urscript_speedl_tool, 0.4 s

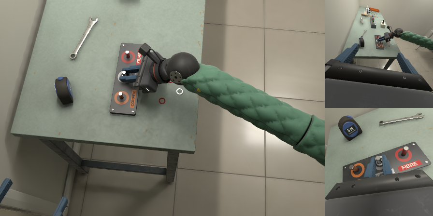R -112 917 460, -80 57 20, 24 0 97, 19. L -252 680 78, 28 30 91, 95 1 -30, 110. Camera 942, 0 93 36, 100 0 0

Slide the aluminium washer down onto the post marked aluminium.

speedl(in_tool([0.000, -0.001, 0.001, 0.00, 0.00, 0.00]), a=5) # right
rq_move(179) # right
speedl(in_tool([0.000, 0.000, 0.000, 0.00, 0.00, 0.00]), a=5) # left
rq_move(0) # left
